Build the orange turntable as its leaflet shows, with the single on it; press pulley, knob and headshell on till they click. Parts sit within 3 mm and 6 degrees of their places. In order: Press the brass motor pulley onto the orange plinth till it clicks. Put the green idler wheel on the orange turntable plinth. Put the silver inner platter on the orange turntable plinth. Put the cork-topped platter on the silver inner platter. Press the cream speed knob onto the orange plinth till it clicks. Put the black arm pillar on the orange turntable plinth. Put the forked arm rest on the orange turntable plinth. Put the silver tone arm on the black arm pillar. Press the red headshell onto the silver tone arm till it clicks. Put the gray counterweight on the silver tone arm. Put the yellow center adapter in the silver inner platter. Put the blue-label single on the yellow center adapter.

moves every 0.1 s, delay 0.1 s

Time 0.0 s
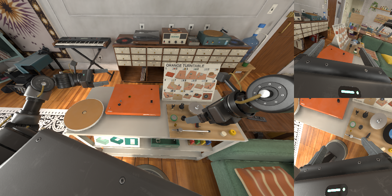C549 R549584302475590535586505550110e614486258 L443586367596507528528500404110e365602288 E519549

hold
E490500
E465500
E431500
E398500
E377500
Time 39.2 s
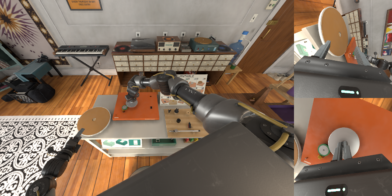C549 R463674393480594529582500558007e525581347 L386666316499537593550420533076e418644197 E476549

hold
hold
R500500500500499500512
hold
hold
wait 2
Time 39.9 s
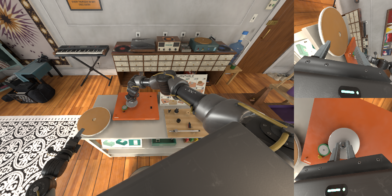C549 R463674393479594528581500558019e525581347 L386666316499537593550420533076e418644197 E476549

hold
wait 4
R501501500
hold
hold
hold
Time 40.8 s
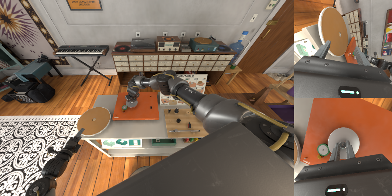C549 R463675393479594528581500558019e525581347 L386666316499537593550420533076e418644197 E476549

R504488495500501500500 L500504500502499496500
R511477490500502500525 L501509499504498491500
R527477485500505501500 L502514499507496486500
R544486480500509500500e551488515 L502515498508495483500
R554494477499512500500 L502516499509495482500
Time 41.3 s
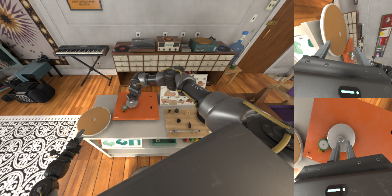C549 R470668389480593530584500554027e534577351 L387670316500531595537412529076e420644197 E476549

R555497476499512500500 L502517499509495482500
R556500476499513500500 L501518499509495482500
R555500476500513500500 L500518500509495483500
R556501475500513499500 L501518508507496486500
R556501476499513499500 L500517517505497490500
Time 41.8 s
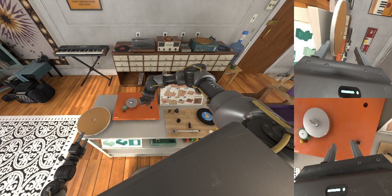C549 R496666377487593533594501535044e560575354 L387679316499516599507402516076e424645201 E476549

R556503476499513500500 L500511526
R557504476499513500500 L500506529
R557504476500513500500e542497490 L500501528
R556502478500513499500e540497489 L500500523
R558503482500513499500e542496486 L500499515
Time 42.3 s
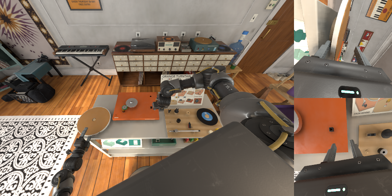C549 R524668366494593535599501514044e581576350 L387683328499513599500401513076e422645213 E476549

R559504488499513499500 L500500506500500500460
R561504495499514500500 L499500500500500500460
R560504498500514500500 L500500499500500500460
R560504498500513500500 L500500499500500500460
R560503497500512500500 L500499500500500500460
